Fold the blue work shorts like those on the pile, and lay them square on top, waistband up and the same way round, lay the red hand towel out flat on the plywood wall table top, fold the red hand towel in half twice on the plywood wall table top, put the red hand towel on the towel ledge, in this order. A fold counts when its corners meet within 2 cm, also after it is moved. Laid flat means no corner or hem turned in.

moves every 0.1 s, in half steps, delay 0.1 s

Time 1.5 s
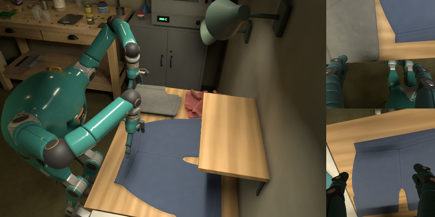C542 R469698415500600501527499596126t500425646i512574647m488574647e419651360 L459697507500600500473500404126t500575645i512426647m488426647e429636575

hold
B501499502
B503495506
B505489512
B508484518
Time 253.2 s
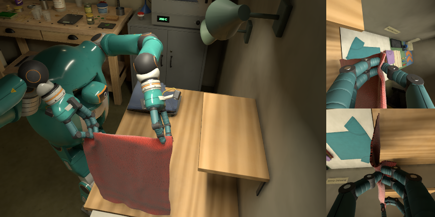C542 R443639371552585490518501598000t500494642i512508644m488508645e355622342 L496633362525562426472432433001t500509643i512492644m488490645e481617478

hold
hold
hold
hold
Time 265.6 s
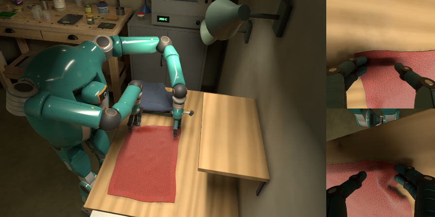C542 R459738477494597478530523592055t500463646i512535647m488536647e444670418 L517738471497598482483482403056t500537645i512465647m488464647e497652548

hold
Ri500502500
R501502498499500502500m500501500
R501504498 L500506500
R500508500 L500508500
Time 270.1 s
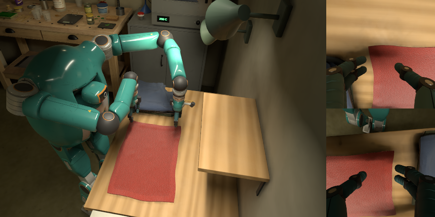C542 R459723482500600500518500598056t500463646i512536647m488536646e445666409 L517722475500600500483500401056t500537646i512464647m488464647e498643545

hold
hold
R499502502
hold
R500502500
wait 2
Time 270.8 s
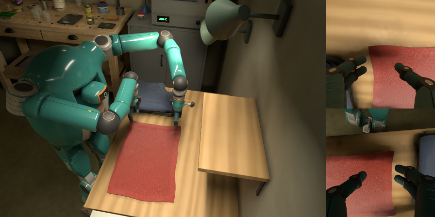C542 R459723482500600500518500598056t500463646i512536647m488536646e445666409 L517722475500600500483500401056t500537646i512464647m488464647e498643545

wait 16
R496510505500502500500t500502500i500498500m500499500 L501506503500496500500t500498500i500502500m500502500
R493520510500506500500t500509498i500494499m500494499 L502514505498492499500t500491499i500507499m500507499
R492526512497508501500t500503500i500498500m500498500 L502522505497488501500t500497500i500503500m500503500
R493530510497508501500t500510498i500492499m500492499 L502526505497484501500t500490498i500508499m500508499e499506502
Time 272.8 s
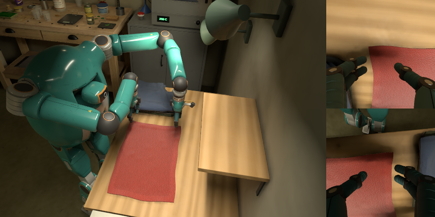C542 R458725483500600500520500598052t500465645i512534646m488534646e444667410 L517724475500600499486499401052t500535645i512466647m488466647e498644546

R494534508498508499500t500497501i500500501m500501501 L502530505498484499500t500502500i500499500m500499500
R495534506498508499500 L503532504498486499500
R498536504t500495501m500503501 L501536503499490502500t500505501
R500534500 L499536502
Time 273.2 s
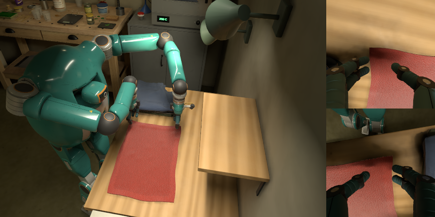C542 R457733485500600498526502596048t500467645i512532647m488532647e443672413 L518731476500600498498498400047t500532645i512468646m488468646e498647546

R500530500 L500532500500498500500
R500524500 L500528500
L500516500
R500504500
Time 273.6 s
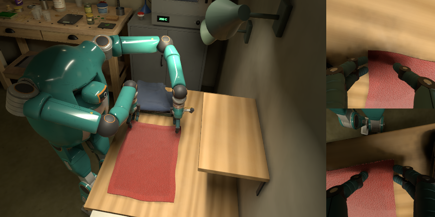C542 R457739485500600498526502596049t500466646i512532647m488533647e442674414 L518738476500600498500498400049t500534645i512467646m488467646e498650545

hold
hold
R500502500 L500504500
R500506500 L500508500
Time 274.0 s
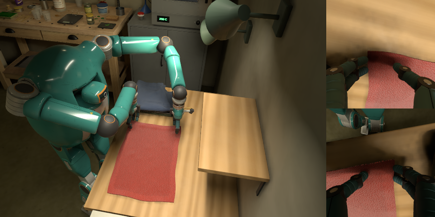C542 R457739485500600498526502597049t500466646i512532647m488533647e442674414 L518738476500600498500498400050t500534645i512467646m488467646e498650545

R499510502 L499512502
R501508503 L499510502
R500506500i500501500
R500506500i500502500 L500506500
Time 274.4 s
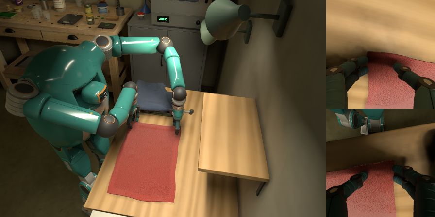C542 R457741486500600498526502597049t500466646i512532646m488533647e442675414 L518740476500600497500497400049t500534645i512467646m488468646e498651544

hold
Lm500499501
Ri500503500 Lt500501500
R500506500 L499508502
R500508500m500501500 L499510502
Ri500503501 Li500499501m500498501
R500508500
Rt500501500
Lt500501501
Ri500503501
R500510500
R500512500m500502500 Lm500497501
hold
Ri500503502m500502501
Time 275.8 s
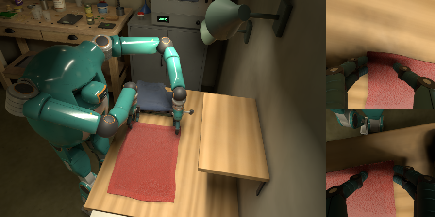C542 R457741486500600498526502597050t500465645i512532646m488533646e442675414 L518740476500600498500498400049t500534646i512467647m488467647e498651544

Rt500502500
hold
Ri500504502 Lt500502500i500499501
L501512503
L501514503m500497501
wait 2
R499514497t500503500i500499500m500498500 L500516500t500498500i500502500m500501500
R500514496t500509499i500493499m500493499 L501516498t500492498i500506499m500506499
R498516495t500518496i500486497m500486497 L501516498t500484497i500512498m500512498
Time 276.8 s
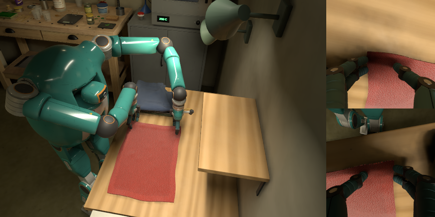C542 R457741486500600499526501597050t500465645i512532646m488533647e442675414 L518740476500600498500498400050t500534645i512467647m488467646e498652544

R499516493t500527492i500479495m500479495 L499516497t500476493i500519496m500519496
Rt500528490i500479494m500479494 L499516497t500474491i500522495m500521495
R500512496t500518494i500485496m500485496 L499514497t500482494
Rt500505500i500493500m500493500 Lt500493499i500508499m500508499
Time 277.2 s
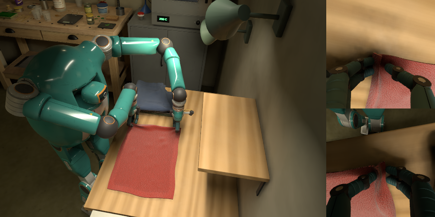C542 R456742485500600498526502597009t500488639i512515642m488515642e442676413 L518741475500600498500498400013t500513640i512483643m488484643e499652543

R498504495t500499503i500498502m500498502 L499508497t500499502i500504501m500504501
Rt500495504i500502502m500501502 L498510495t500503503i500501501m500501501
R499508493t500490505i500507503m500506503 Lt500508504i500497502m500497502
R499508493t500487505i500510503m500509503 L498512495t500511504i500495502m500495502
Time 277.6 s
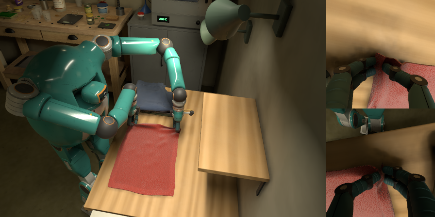C542 R456742485500600498526502597003t500491640i512511643m488512643e442676413 L518740475500600498500498400010t500511641i512484644m488484644e499652543

R499510493t500488505i500508503m500507503 L498512495t500508504
R499510493t500488505i500508503m500507503 L498514495t500508504i500497502m500497502
R499512493t500491505i500506503 Lt500503502i500499501m500499501
R499512493t500498502i500500501m500500501 L498514495t500496499i500506499m500506499
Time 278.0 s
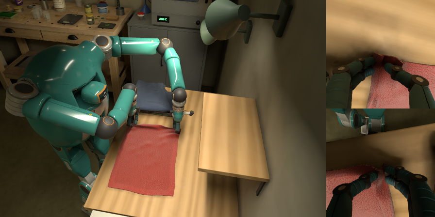C542 R456741484500600498526502597014t500485643i512516645m488516645e442676412 L518740474500600498500498400018t500516643i512481645m488481645e499652542

Rt500506499i500495499m500494499 Lt500488495i500512496m500512496
R499514493t500513495i500488496m500487496 L498514495t500479490i500519493m500519493
R497514492t500518492i500484494m500483494 L499512497t500480490i500517493m500519493
R498510495t500517492i500485494m500485494 L499512497t500482491i500517493m500518493
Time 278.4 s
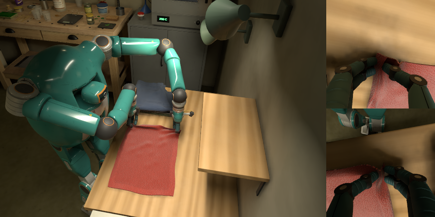C542 R456742483500600498526502597002t500492641i512511644m488511644e442676411 L518741473500600497500497400005t500508640i512487644m488485644e499653541

R498510495t500513494i500488496m500487495 Li500516494m500517494
Rt500511495i500490497m500489496 L499510497t500486493i500515494m500516494
Rt500509497i500492498m500490497 Lt500486494m500515495
Rt500507497i500493498m500491497 Lt500487494i500514495
Rt500506498i500494498m500492498 Lt500488495i500513495m500514495
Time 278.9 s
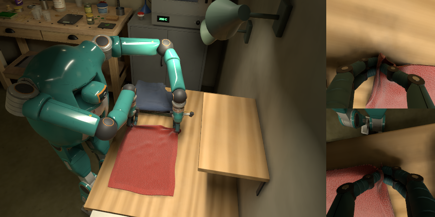C542 R456742483500600498526502597001t500492641i512510644m488511644e442676411 L518741473500600498500498400002t500506640i512488644m488487644e499653541

Rt500508497i500492497m500490497 Lt500486493i500515494m500516494
Rt500517491i500485494m500484493 Lt500483491i500517493m500518493
Rt500519489i500483492m500481491 Li500518492m500519492
Rt500520489i500483492
Lt500483490
hold
Ri500483492
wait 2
R498502495 L499504497500502500500
R499492493501500503500 L500494496
R497480492504498502500 L499480493503504499500
R498470490 L499468488503506499500i500518492m500519492
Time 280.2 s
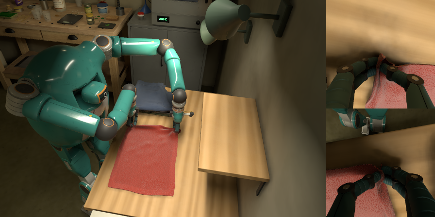C542 R456740481499600499526502597000t500493642i512509644m488510644e442675409 L518739472500600498499498400002t500506640i512489644m488487645e499652541

R497466488502498501500i500482492 L498466486503506499500t500482490
R498470486502498501500e504478482 L495472487501506498500i500518492m500520492
R496472485502496501500 L495472482
R498472481t500520488m500481491 L498472481501504498500i500519491m500520491
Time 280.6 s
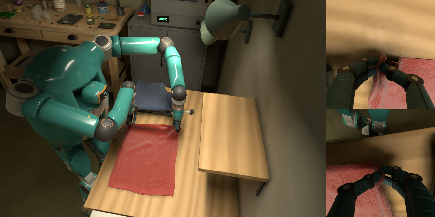C542 R455733479500600500524500597000t500493642i512509645m488510644e443670404 L517732469502600499494499400001t500506641i512489645m488487645e500648539

R497472479499498502500 L496474476501506498500t500481489
R498474477499498502500 L496476476499506497500
R497480479 L497482479
R498486481 L497488483500504500500
